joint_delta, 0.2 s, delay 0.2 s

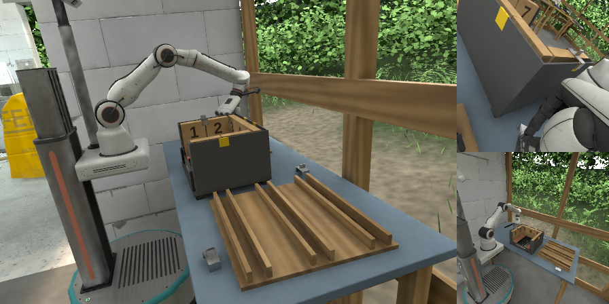R joints -11 47 70 -55 121 118, 615 33 96, -1 -1 -100, -83 -55 2, 0, tips 21 56 175, 24 74 178, 9 62 97, -14 57 87, -30 57 78. Torso joints 470. Base. Camera 270 -1323 475, 21 92 -32, 96 -26 -11

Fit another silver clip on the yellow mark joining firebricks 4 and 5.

R444371563358520289500t504531486i505469484m500500495r500501495l500502496 B500500500
